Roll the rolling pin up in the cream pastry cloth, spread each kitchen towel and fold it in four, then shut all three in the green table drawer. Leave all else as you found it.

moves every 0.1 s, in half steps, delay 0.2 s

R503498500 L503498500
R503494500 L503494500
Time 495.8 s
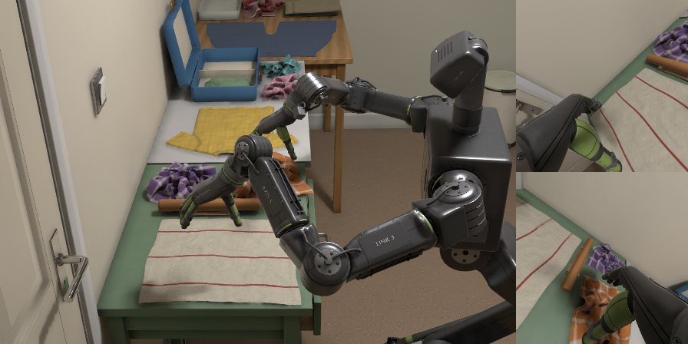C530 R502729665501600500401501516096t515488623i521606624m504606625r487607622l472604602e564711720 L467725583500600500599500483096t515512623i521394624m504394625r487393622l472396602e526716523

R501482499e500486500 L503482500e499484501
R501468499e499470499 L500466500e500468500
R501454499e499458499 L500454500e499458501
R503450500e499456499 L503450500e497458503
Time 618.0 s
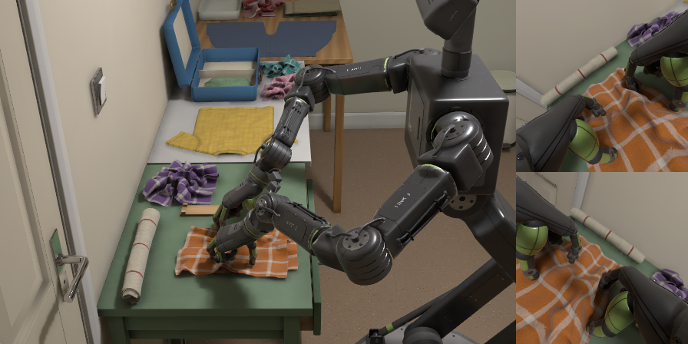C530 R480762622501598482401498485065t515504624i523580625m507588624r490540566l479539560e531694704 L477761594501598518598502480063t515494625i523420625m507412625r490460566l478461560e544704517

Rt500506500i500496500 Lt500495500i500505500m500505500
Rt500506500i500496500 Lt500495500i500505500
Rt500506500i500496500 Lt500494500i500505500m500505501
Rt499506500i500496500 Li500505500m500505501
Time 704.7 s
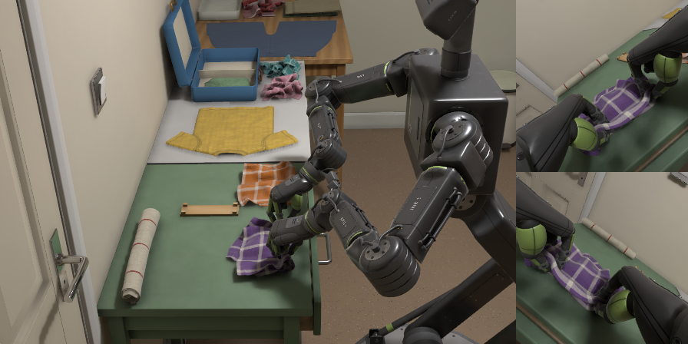C530 R508758623486598483402484485002t515536624i523552626m506554625r490542559l479540554e540706712 L507757593488598517597516480003t514463624i524445626m507444625r490459559l478460553e555702506

Ri500507499r500500502 Lm499496501r500500502l500500502
Rt500499500i500501499l501500501 Lt500501500
Rr500500502 Lm500501500r500500502
Li500501500r500500502
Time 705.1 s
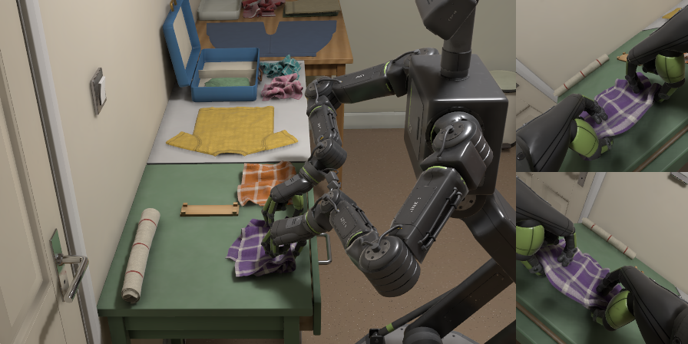C530 R508758623486598483402484485031t515524624i523570626m507570625r490541564l478539559e540706712 L507757593488598517597516480031t515476624i524430626m506430626r491460564l479461559e555702506

Rm500499500r500499501
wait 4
R504496501 L504498501
R507496501 L507496501
R513492501 L513492501
R517488502 L517488500
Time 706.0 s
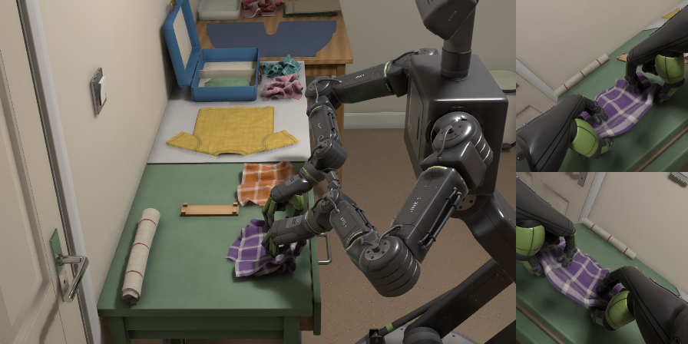C530 R508758623486598483402484485030t515524624i524569625m507569625r491540566l479539560e540706712 L507757594488598517597516480030t515476624i524431626m506431625r491460566l479461559e555702506

R517478502 L517482500
R517470502 L516474498
R516462504 L514464497
R511460503501496499500 L514462494
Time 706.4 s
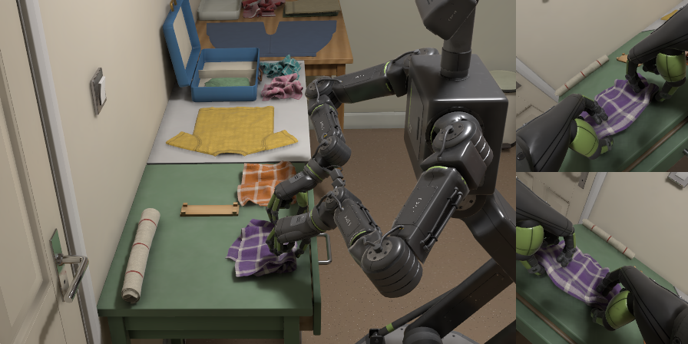C530 R511756623486598483402484485030t515524624i524569625m507569625r491540566l479539560e540706712 L510755593487598517597516480030t515476624i524431626m506431625r491460566l479461559e556701505

R504466498503488497500e489468506 L508466486499506499500
R494474492504480498500 L499472477497514500500
R483482486507474498500 L492482468497524500500
R476488482508468500500 L488492458496532499500
